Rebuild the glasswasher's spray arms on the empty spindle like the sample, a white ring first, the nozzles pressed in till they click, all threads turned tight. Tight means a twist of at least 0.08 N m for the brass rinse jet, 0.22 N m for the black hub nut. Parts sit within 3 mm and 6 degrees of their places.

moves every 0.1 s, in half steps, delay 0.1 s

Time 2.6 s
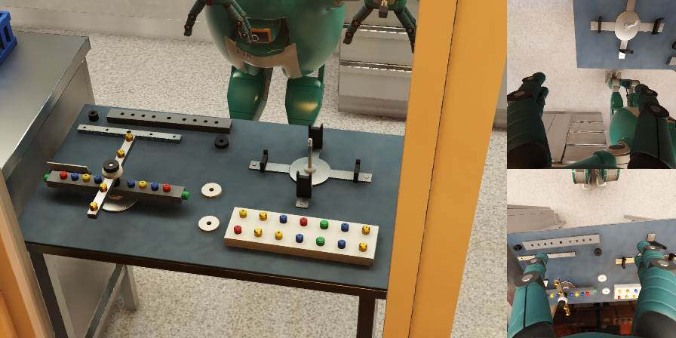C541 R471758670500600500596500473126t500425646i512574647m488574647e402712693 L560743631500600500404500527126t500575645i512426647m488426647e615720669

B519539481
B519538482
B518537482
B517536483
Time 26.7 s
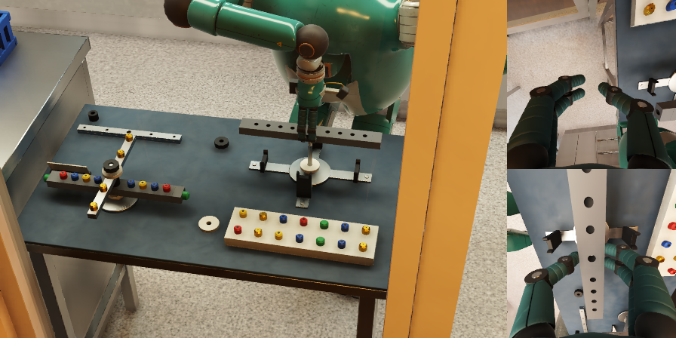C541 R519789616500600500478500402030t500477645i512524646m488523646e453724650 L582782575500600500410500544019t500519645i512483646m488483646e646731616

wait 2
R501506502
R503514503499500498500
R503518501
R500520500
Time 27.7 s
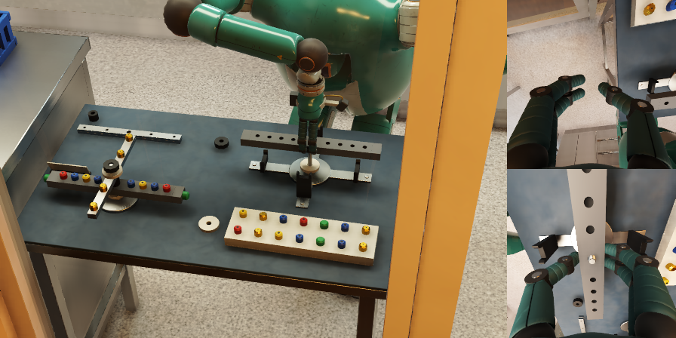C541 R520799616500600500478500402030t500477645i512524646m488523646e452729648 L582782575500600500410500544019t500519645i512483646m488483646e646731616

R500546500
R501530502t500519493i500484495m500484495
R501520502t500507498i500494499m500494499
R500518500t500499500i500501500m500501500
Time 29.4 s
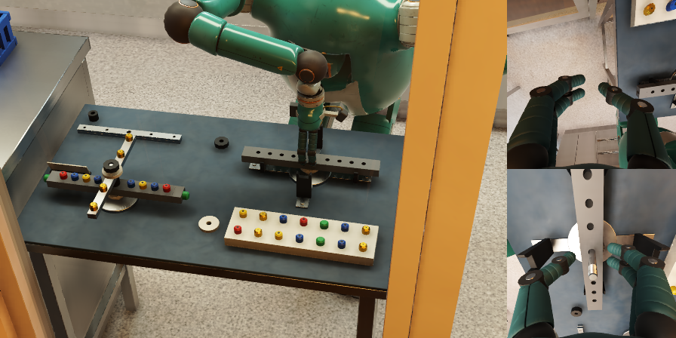C541 R520801616500600500478500402046t500468645i512531647m488531647e452730648 L582782575500600500410500544019t500519645i512483646m488483646e646731616

R500428500
R500446500
R500470500
R500488500
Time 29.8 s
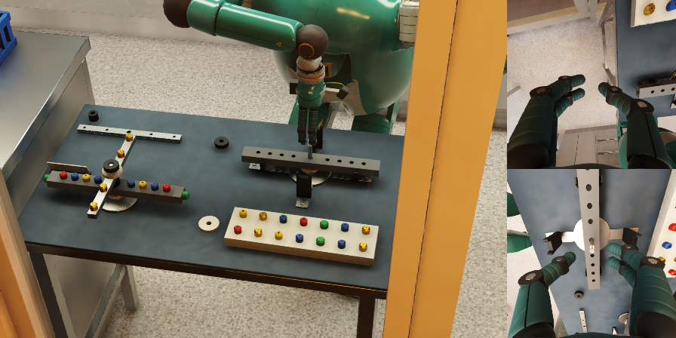C541 R520788616501600500478500402046t500468645i512531647m488531647e452724650 L582782575500600500410500544019t500519645i512483646m488483646e646731616

hold
hold
R500500500 B500500501
B502497511
B505493528
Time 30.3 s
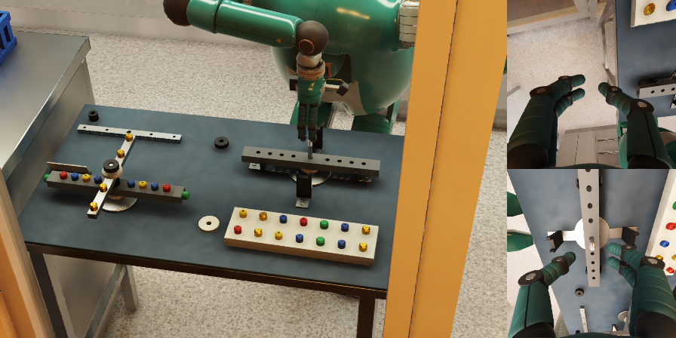C541 R520787616500600500478500402046t500468645i512531647m488531647e452724650 L582782575500600500410500543019t500519645i512483646m488483646e646731616

B508488545
B510485555
B511485559
B510487553
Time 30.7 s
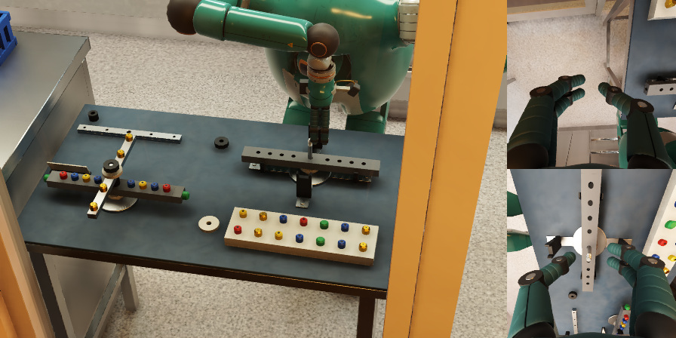C541 R527787612500600500492500400046t500468645i512531647m488531647e457724634 L595782580500600500405500531019t500519645i512483646m488483646e653731632

B507490539
B503495520
hold
hold
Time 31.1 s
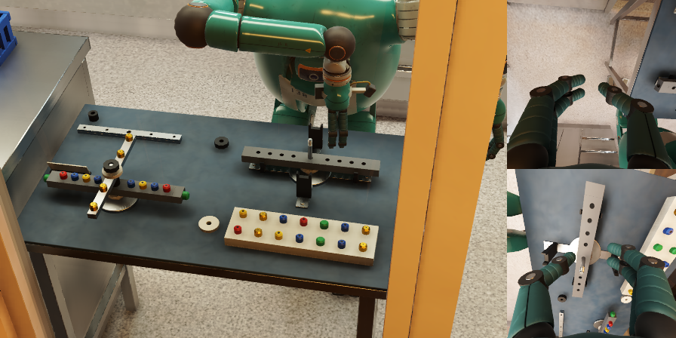C541 R533787610500600500502500400046t500468645i512531647m488531647e460724627 L604782585500600500402500521019t500519645i512483646m488483646e656731640

hold
hold
hold
hold
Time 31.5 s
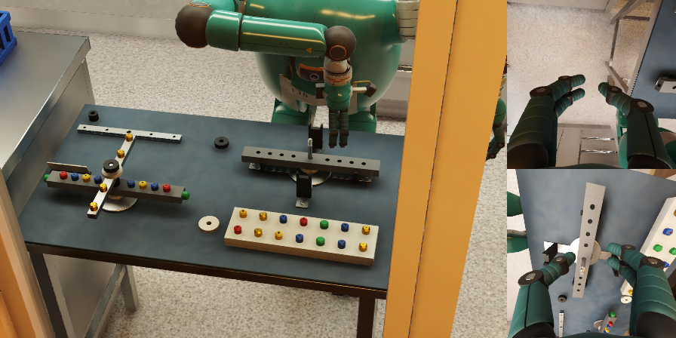C541 R533787610500600500501500400046t500468645i512531647m488531647e460724628 L604782585500600500402500521019t500519645i512483646m488483646e656731640

R478490497t500501500i500498500m500498500 L477498495500510500500
R452480491t500509500i500490500m500490500 L450496490500522500500
R423480485t500511500i500488500m500488500 L419494486500536500500
R405486483t500511500i500489500m500489500 L403496483500544500500
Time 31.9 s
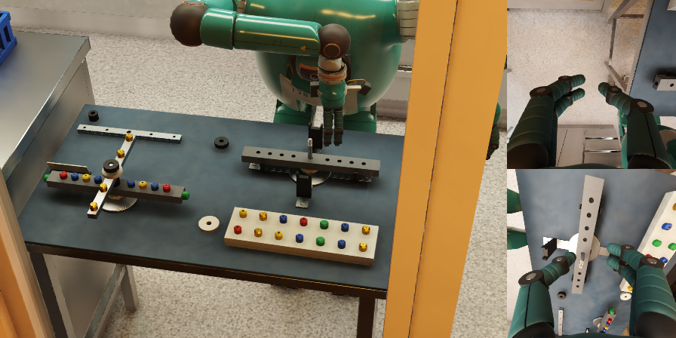C541 R527784609501600500502500400037t500472645i512526647m488526647e451723630 L597782583500600500405500532019t500519645i512483646m488483646e651728633

R396492482t500503499i500497499m500497499e415502534 L396498482500546500500
R394494482t500511496i500491497m500490497e418506538 L393498480498546501500
R392496483t500502499i500498499m500497499e421508541 L393498480498548501500e421478439
R394498482t500510497i500491498m500491498e428510542 L394500482500548500500e419482444
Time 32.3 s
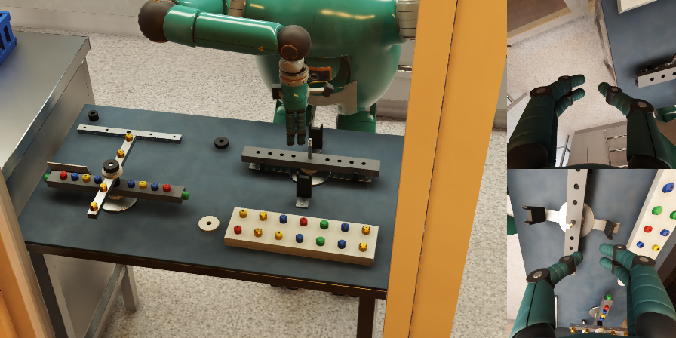C541 R504782605501600500502500400016t500483643i512517645m488516645e433725638 L574781579500600500422500562019t500519645i512483646m488483646e636724619

R395500480t500498503i500502502m500502502e435510544 L393500480500548500500e416488447
R393500480t500503500i500497500m500497500e439512545 L393500480500548500500
R393500480t500495503i500504502m500504502e444514545 L393504480498548501500
R396500482e450512545 L396508482499546503500
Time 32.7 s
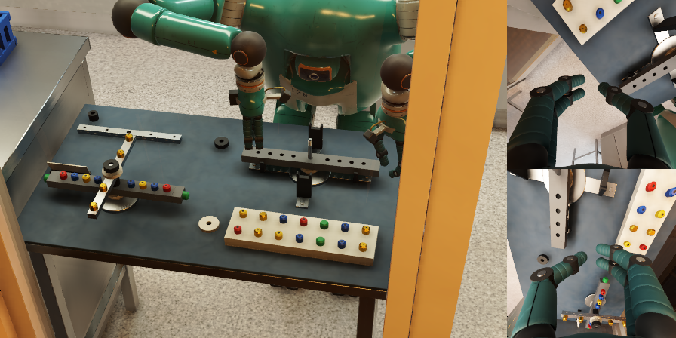C541 R482782600501600500502500400012t500485644i512514646m488514646e420727647 L551782575500600500449500586019t500519645i512483646m488483646e617722608

R394502482i500503501e456512543 L396514482501546502500
R393500480m500502500e462510541 L396520482500548500500
R395502480e468510537 L400532482498548501500
R400502480e473510533 L405544485498546501500
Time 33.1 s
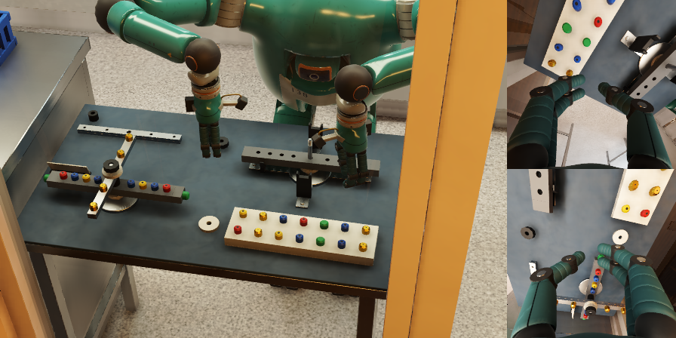C541 R459782596501600500502500400018t500482646i512517647m488517647e411730656 L529785571500600500482500598019t500519645i512483646m488483646e596726601

R416504485e481508524 L421562486498546501500
R437504490 L436572487498546501500
R466504495 L463568492500536500500
L482554498500526500500
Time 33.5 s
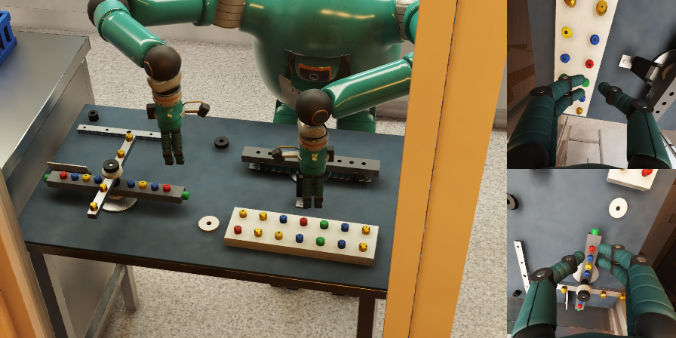C541 R442783593501600500501500400019t500481646i512517647m488517647e408731660 L513799569500600500515500599019t500519645i512483646m488483646e582735598

L496534499498516501500
R502498499 L500518500
hold
L500504500
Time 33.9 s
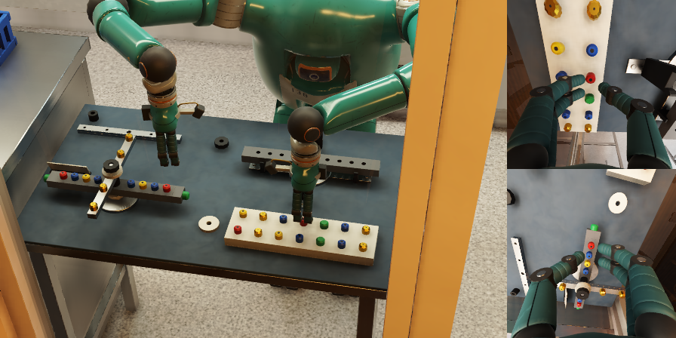C541 R442783593500600500502500400019t500481646i512517647m488517647e408731660 L512805568500600499524501597019t500519645i512483646m488483646e581738597

hold
hold
hold
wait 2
L496514501503500501500
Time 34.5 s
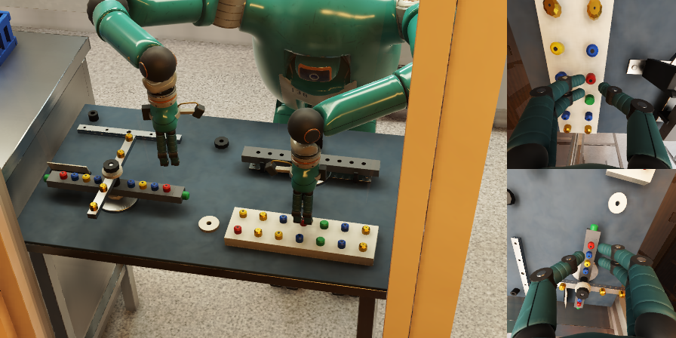C541 R442783593500600500502500400019t500481646i512517647m488517647e408731660 L512806568500600499524501597019t500519645i512483646m488483646e581738597

L494526502t500496500i500504500m500504500
L497524503t500495500i500505500m500505500
L500512500
Lt500495500i500505500m500505500
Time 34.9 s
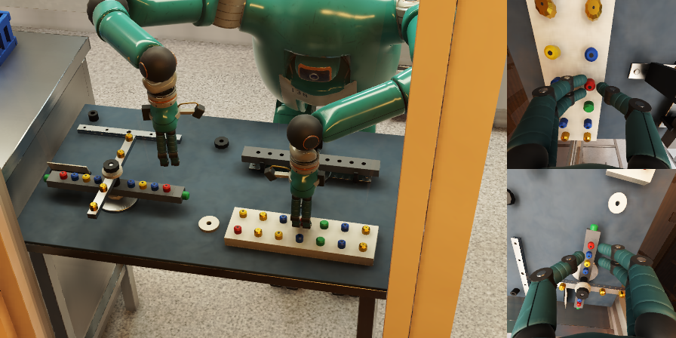C541 R442783593500600500502500400019t500481646i512517647m488517647e408731660 L511810569499600500524500597011t500515645i512487647m488487647e581740597

L500500500t500498500i500505500m500505500
Lt500499500i500501500m500501500
Lt500496498i500503498m500503498
Lt500491496i500505497m500505497
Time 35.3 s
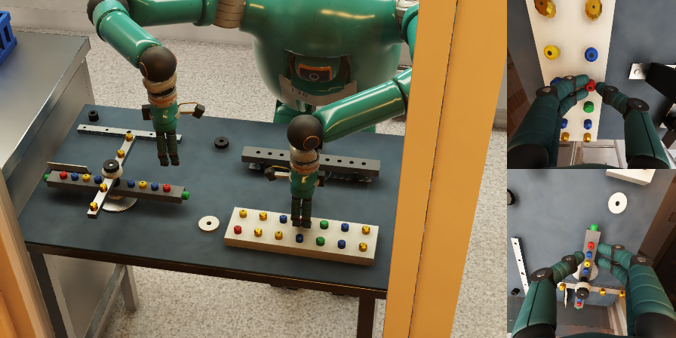C541 R442783593500600500502500400019t500481646i512517647m488517647e408731660 L511810569499600500524500597009t500514646i512488647m488488647e581740597

Lt500489495i500508497m500508497
L500498500m500507497
L500484500
L504468505
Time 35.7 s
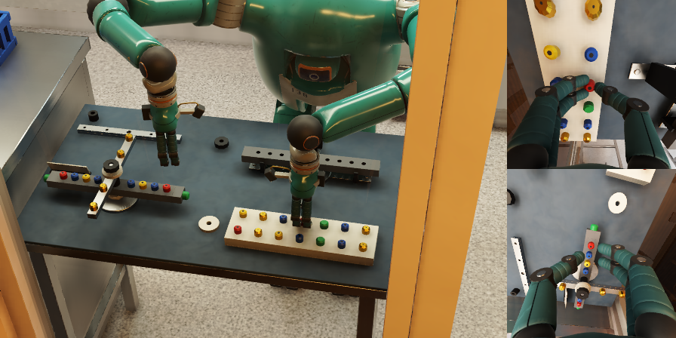C541 R442783593500600500502500400019t500481646i512517647m488517647e408731660 L511809569499600500524500597007t500512645i512489646m488489646e581740597

L521458522
L538458542
R500500500 L554466557
L564478568500500500500e579466513
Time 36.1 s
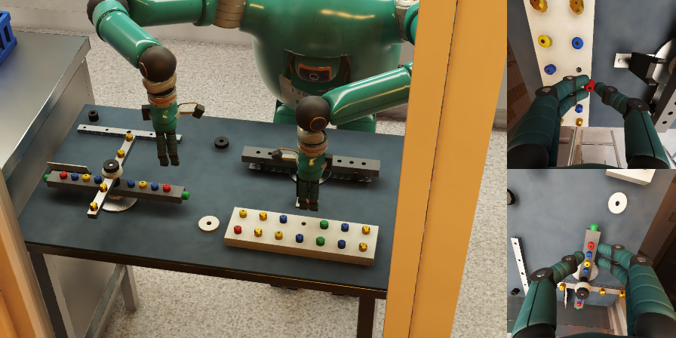C541 R442783593500600500502500400019t500481646i512517647m488517647e408731660 L518800577499600500524500597007t500512645i512489646m488489646e591734598

L568490572
L568496573500498500500
L566500574
L568500573500500500500
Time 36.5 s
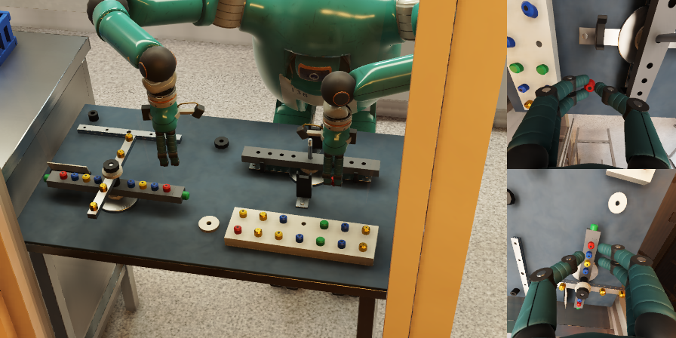C541 R442783593500600500502500400019t500481646i512517647m488517647e408731660 L533799592499600499523502597007t500512645i512489646m488489646e608729602

L566502572500500500500e564488526
L563502569e563486529
L552502556
L537504540
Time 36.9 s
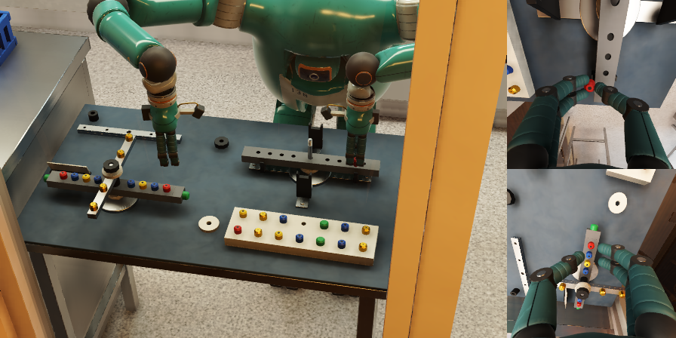C541 R442783593500600500502500400019t500481646i512517647m488517647e408731660 L546799607498600498523502597007t500512645i512489646m488489646e621727608

L518506521
L507506508
L503506501
hold
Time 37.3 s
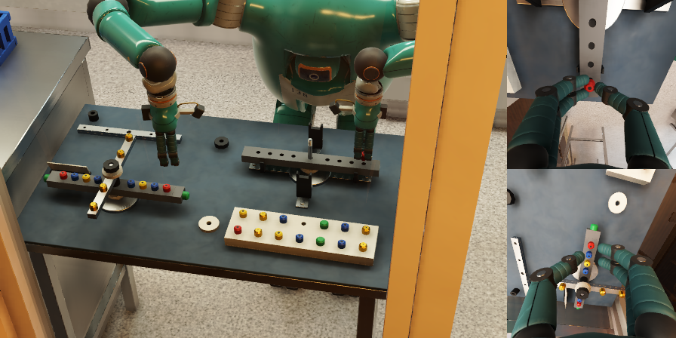C541 R442783593500600500502500400019t500481646i512517647m488517647e408731660 L548800609499600499523502597007t500512645i512489646m488489646e623728609

L500502500
hold
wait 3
L500506500
L499510498502500499500
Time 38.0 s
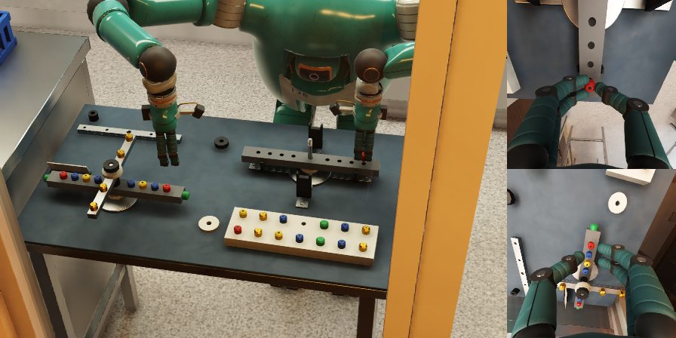C541 R442783593500600500502500400019t500481646i512517647m488517647e408731660 L548801609499600499523502597007t500512645i512489646m488489646e623728608

L499512498
L500510500
L500508500
L500508500
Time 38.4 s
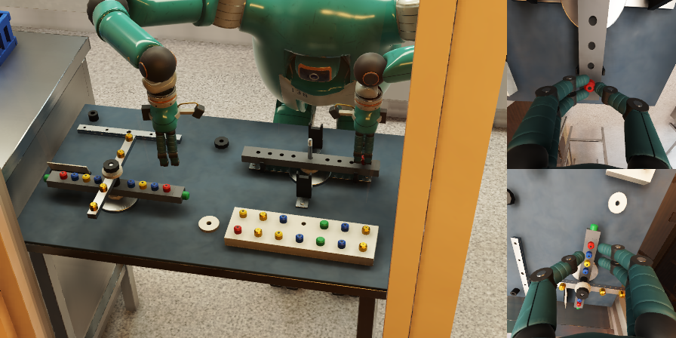C541 R442783593500600500502500400019t500481646i512517647m488517647e408731660 L548803609499600499523501597007t500512645i512489646m488489646e623729608

L500508500
hold
Li500508497
hold
Lt500489495i500510495m500508497
L502510499t500483492i500515493m500513495
L502514499t500481491i500515493m500514494
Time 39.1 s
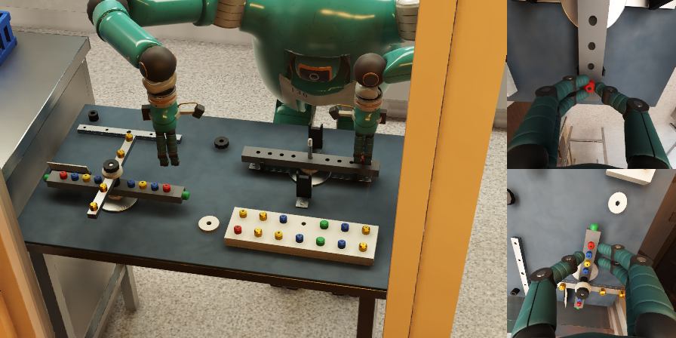C541 R442783593500600500502500400019t500481646i512517647m488517647e408731660 L548803609499600499523501597006t500512644i512489646m488489646e623729608

L500516500
L500520500
L500522500
L502526499
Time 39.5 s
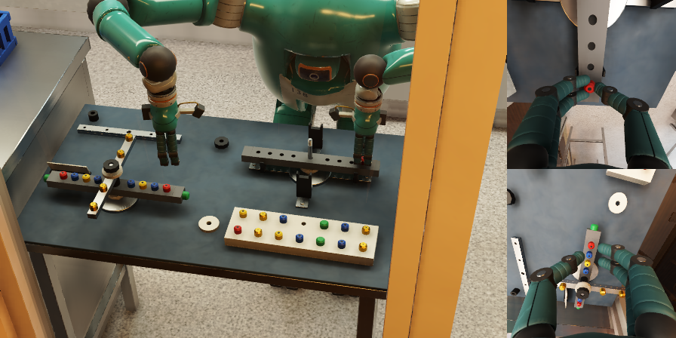C541 R442783593500600500502500400019t500481646i512517647m488517647e408731660 L548804609499600499523501597005t500512644i512490645m488490645e623730607

L500524500
L500528500
hold
hold
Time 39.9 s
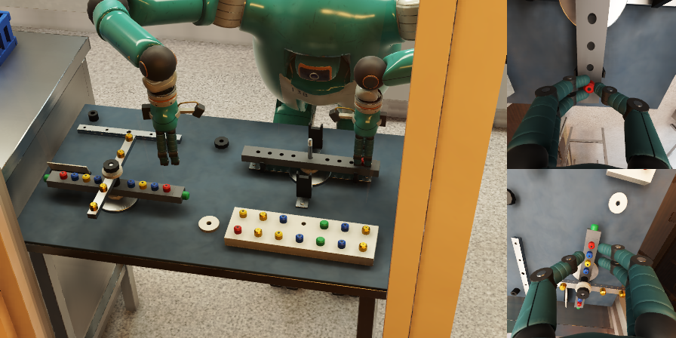C541 R442783593500600500502500400019t500481646i512517647m488517647e408731660 L548805609499600499523501597005t500511644i512490645m488489645e623730607

L501520497t500486494i500511496m500511496
L501514497t500495498i500504499m500504499
L500508500t500501500i500499500m500499500
L500500500499500498500t500502500i500498500m500498500
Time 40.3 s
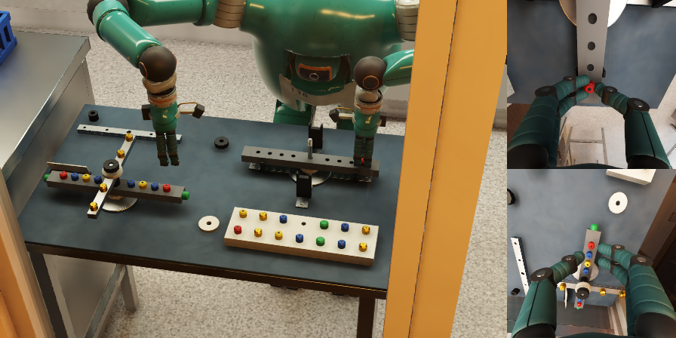C541 R442783593500600500502500400019t500481646i512517647m488517647e408731660 L548805609499600499523501597006t500512644i512489645m488489645e623730607

L500486500t500502500i500497500m500497500
L499472496e498480507
L493470481
L487476462t500502500i500498500m500498500
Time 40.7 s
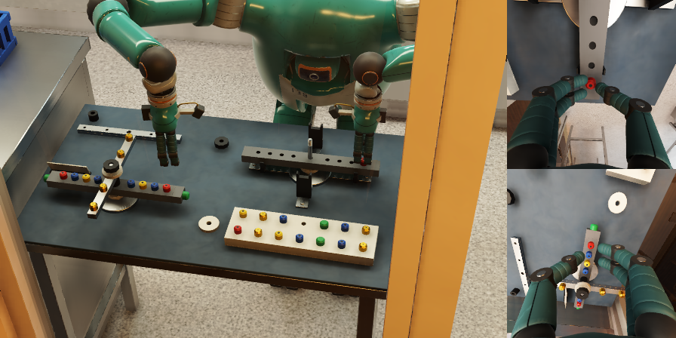C541 R442783593500600500502500400019t500481646i512517647m488517647e408731660 L548801608499600499523501597011t500514644i512486646m488486645e622728608

L479486435t500503501i500497501m500498501
L473492418t500503501m500498501
L470496409i500498501m500498501
L468498409500500500500t500502501e457506481
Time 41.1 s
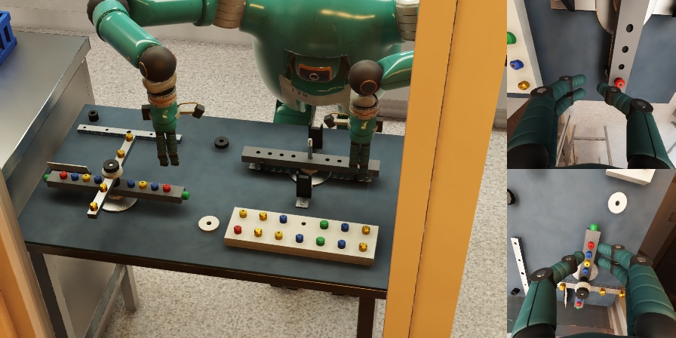C541 R442783593500600500502500400019t500481646i512517647m488517647e408731660 L543798592500600500523500597016t500517645i512484646m488484646e617729605

L468502409i500499500e448506480
L468504409
L471512413
L474518420500502500500
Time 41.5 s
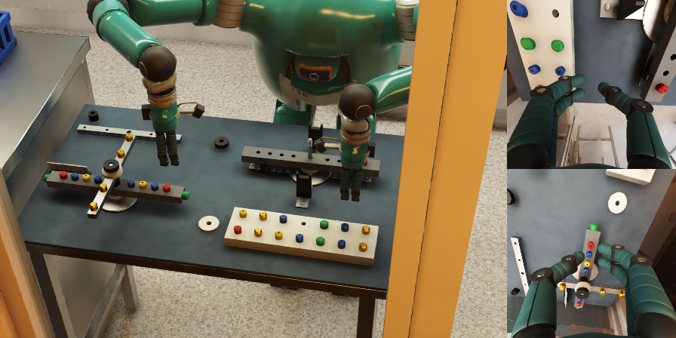C541 R442783593500600500502500400019t500481646i512517647m488517647e408731660 L536799572500600500523500597018t500518645i512483646m488483646e606732600

L481524439
L487526462
L494520483
L498514494
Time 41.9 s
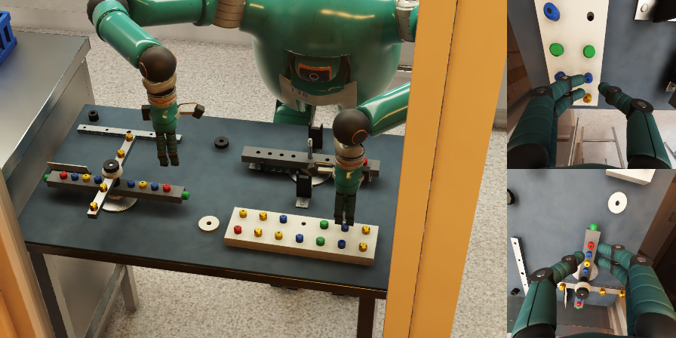C541 R442783593500600500502500400019t500481646i512517647m488517647e408731660 L533804563500600501524499597018t500518645i512483646m488483646e599737598

L500508500
hold
hold
hold
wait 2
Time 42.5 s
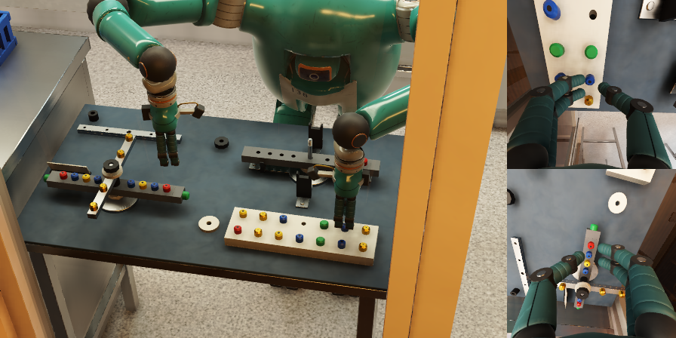C541 R442783593500600500502500400019t500481646i512517647m488517647e408731660 L533805563500600500524500597018t500518645i512483646m488483646e599737598

hold
L498516501
L498530501t500496500i500504500m500504500
L500526500t500495500
L499512498498500501500t500495500i500505500m500505500
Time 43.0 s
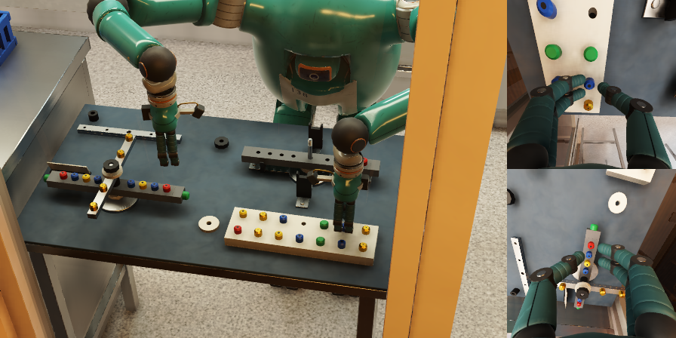C541 R442783593500600500502500400019t500481646i512517647m488517647e408731660 L533809563500600500524500597013t500516645i512485646m488486646e599739597

Lt500495500i500505500m500505500
L500502500t500499500i500505500m500505500
Lt500498499i500501499m500501499
Lt500494497i500504498m500504498
L501498502t500489495i500506497m500506497
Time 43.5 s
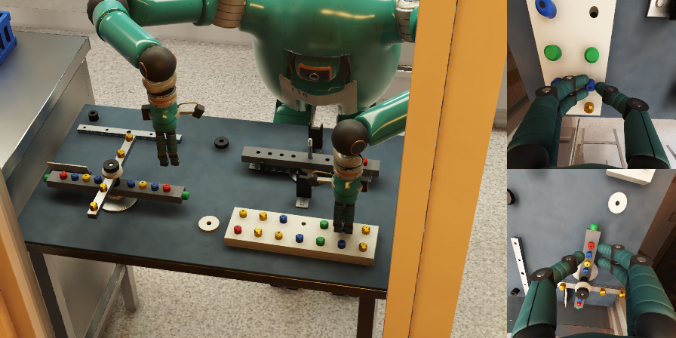C541 R442783593500600500502500400019t500481646i512517647m488517647e408731660 L533810563499600500524501597009t500514646i512488647m488488647e599740597

L501484502t500489495i500507497m500507497
L501466508t500490496i500508497e504478505
L506456534m500507497e519466510
L512454564e535464515
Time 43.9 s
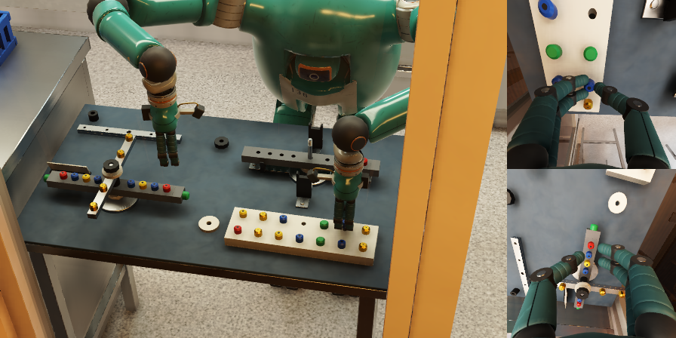C541 R442783593500600500502500400019t500481646i512517647m488517647e408731660 L533805565499600500524501597007t500512645i512488646m488489646e601735599

L517466585500498500500e545468518
L519482597500498500500e546478518
L520494605e542482517
L520498605500500500500e536480517
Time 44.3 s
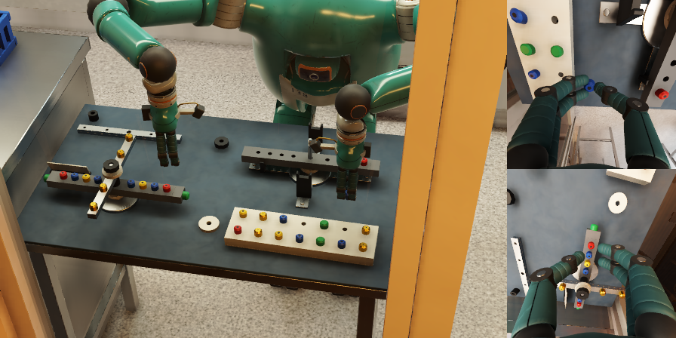C541 R442783593500600500502500400019t500481646i512517647m488517647e408731660 L537799583499600499523501597007t500512645i512488646m488489646e611730603

L520502603500498500500
L518502600
L515504579
L512504557
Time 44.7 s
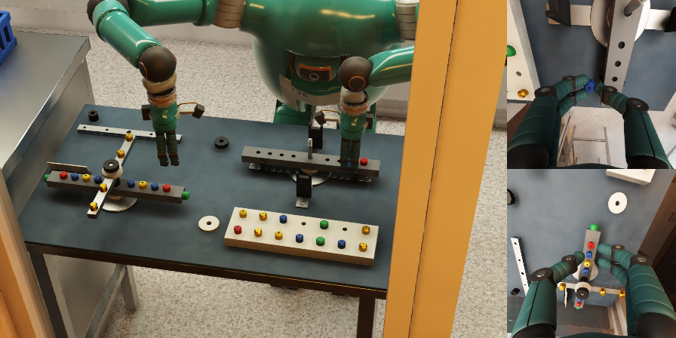C541 R442783593500600500502500400019t500481646i512517647m488517647e408731660 L541799605499600498523502597007t500512645i512488646m488489646e616727605

L505504532
L501506515
L501506504
L500504500
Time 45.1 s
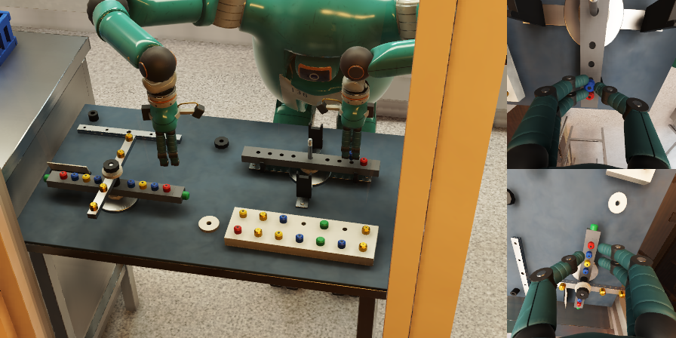C541 R442783593500600500502500400019t500481646i512517647m488517647e408731660 L542800611499600498522502597007t500512645i512488646m488489646e616727605

hold
hold
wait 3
L502504499499500503500
L504508499
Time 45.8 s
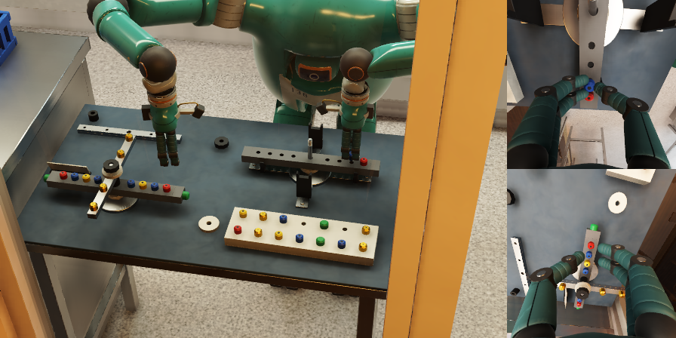C541 R442783593500600500502500400019t500481646i512517647m488517647e408731660 L542801611499600498523502597007t500512645i512488646m488489646e616728605

L503510501e503498501
L500510500498500501500
L499510498
L500510500
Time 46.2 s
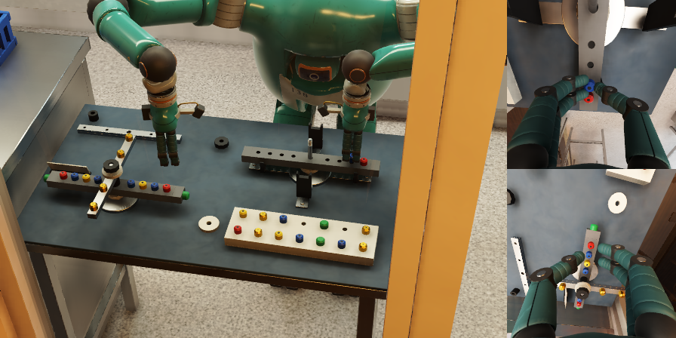C541 R442783593500600500502500400019t500481646i512517647m488517647e408731660 L542803611498600497523503597007t500512645i512488646m488489646e616728605

hold
hold
L502508499502500499500t500489495i500510496m500508497
L502514499t500482492i500515494m500514495
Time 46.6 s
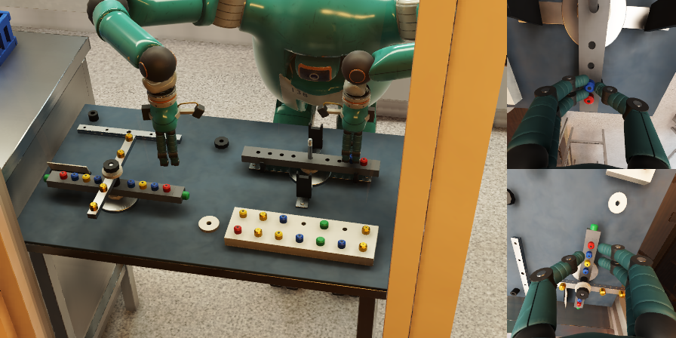C541 R442783593500600500502500400019t500481646i512517647m488517647e408731660 L542803611498600497523503597006t500512645i512488646m488489646e616728605

L502518499t500481491i500516493m500514494
L500520500502500499500m500514494
L500524500
L502526499
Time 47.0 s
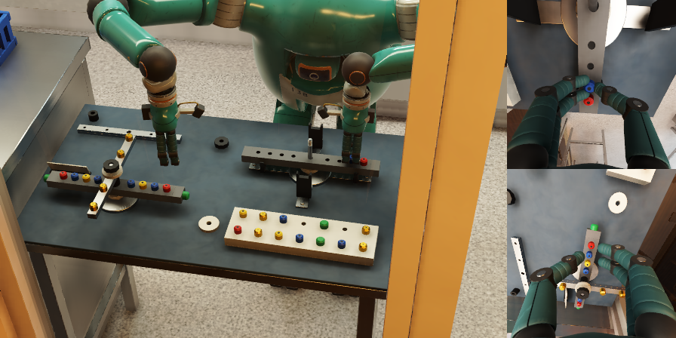C541 R442783593500600500502500400019t500481646i512517647m488517647e408731660 L542804611498600497523503597005t500511644i512489646m488490645e616729605

L502528499
L502532499
hold
L501532497
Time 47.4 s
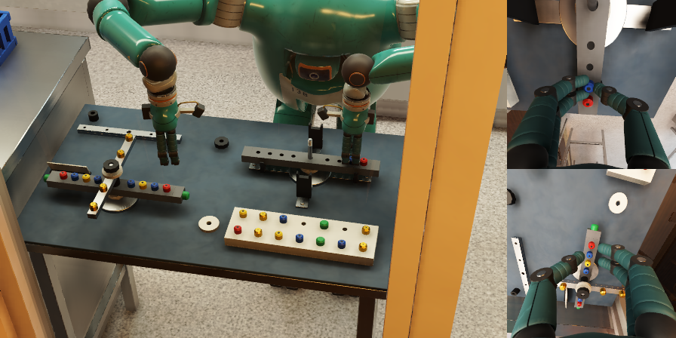C541 R442783593500600500502500400019t500481646i512517647m488517647e408731660 L542805611498600498522503597005t500510644i512488646m488489645e616729605

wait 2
L501524497t500491496i500508497m500507497
L501518497t500500501i500501500m500501500
L501510497t500501500i500499500m500499500
L502502499t500503500i500497500m500497500
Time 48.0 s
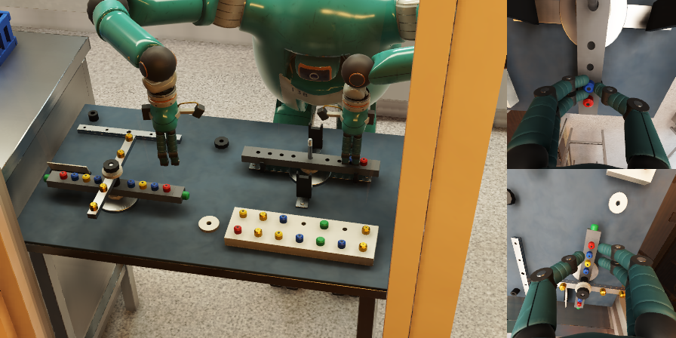C541 R442783593500600500502500400019t500481646i512517647m488517647e408731660 L542805611498600498522502597006t500511644i512488646m488488645e616729605

L502488499
L501472496
L495468474i500499500e503480508
L489476451t500502501i500498501m500498501
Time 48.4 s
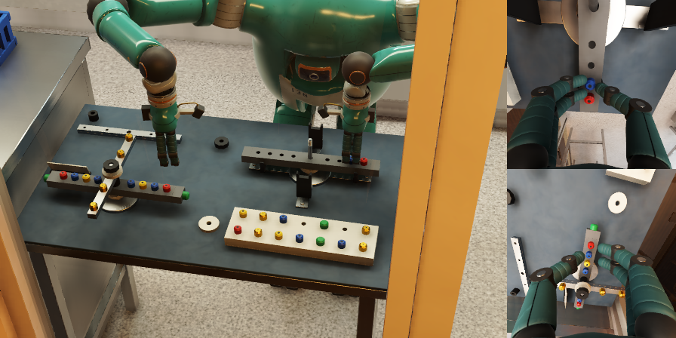C541 R442783593500600500502500400019t500481646i512517647m488517647e408731660 L542801610498600498523502597011t500514644i512485646m488486645e617727606

L483486428t500503501m500497501
L481494411502500499500t500504502i500498501
L481500403t500503501
L480500401500502500500e467510486
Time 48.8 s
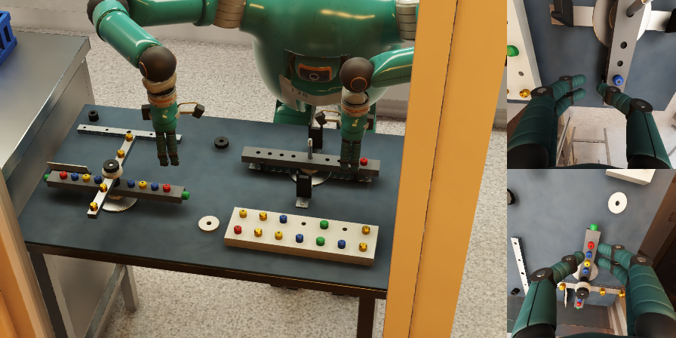C541 R442783593500600500502500400019t500481646i512517647m488517647e408731660 L539799594498600500522501597017t500517645i512484647m488484646e613729603

L480500401500502500500
L481500403
L480504401499500498500
L480504401499502498500
